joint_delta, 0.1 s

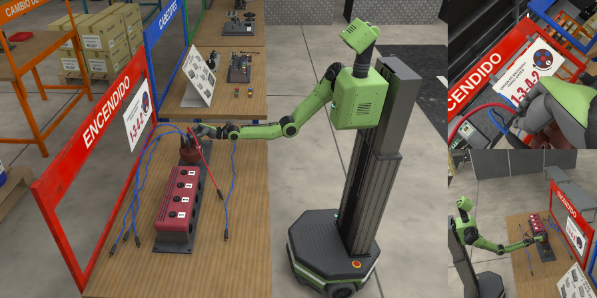R joints 36 -4 57 2 79, 794 -90 198, 78 62 -1, 62 -77 17, 9, tips 17 31 125, 21 55 127, 4 55 126, -12 51 121. Torso joints 692. Base. Camera 679 1340 1149, -3 -81 -59, -100 6 -3

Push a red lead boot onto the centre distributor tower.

R503496493503497491t502536484i498476489m501490495r500497499 B500500500
